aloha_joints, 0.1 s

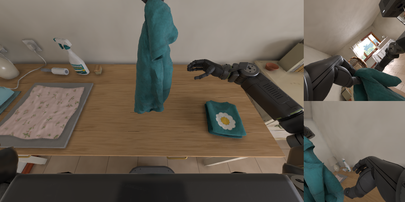R joints 38 60 -37 95 144 -50 -4, 510 -183 1084, -29 92 -26, 92 34 18, 50, tips 12 8 105, 18 71 105, 4 70 105, -10 71 102, -23 72 92. L joints 128 31 -111 80 14 67 103, 445 -14 1332, -22 -59 -77, 26 73 -63, 0, tips 14 -30 106, 18 -42 106, 3 -41 107, -10 -38 102, -23 -39 92. Torso joints 743. Base. Head 0 54. Camera 127 -1 1402, 58 0 -81, 0 -100 0
[2.234, 0.539, -1.938, 1.404, 0.244, 1.173, 1.789, 0.00, 0.014, -0.030, 0.106, 0.018, -0.042, 0.106, 0.003, -0.041, 0.107, -0.010, -0.038, 0.102, -0.023, -0.039, 0.092, 0.663, 1.040, -0.652, 1.656, 2.508, -0.873, -0.076, 0.62, 0.012, 0.008, 0.105, 0.018, 0.071, 0.105, 0.004, 0.070, 0.105, -0.010, 0.071, 0.102, -0.023, 0.072, 0.092, 0.743, 0.000, 0.000, 0.000, -0.002, 0.950]

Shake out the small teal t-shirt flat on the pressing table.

[2.202, 0.501, -1.911, 1.359, 0.252, 1.252, 1.767, 0.00, 0.019, -0.070, 0.083, 0.015, -0.020, 0.094, 0.005, -0.027, 0.099, -0.010, -0.038, 0.102, -0.023, -0.039, 0.092, 0.676, 1.026, -0.682, 1.634, 2.510, -0.872, 0.003, 0.63, 0.013, 0.008, 0.105, 0.017, 0.071, 0.106, 0.004, 0.071, 0.105, -0.010, 0.071, 0.102, -0.023, 0.073, 0.092, 0.743, 0.000, 0.000, 0.000, -0.002, 0.949]
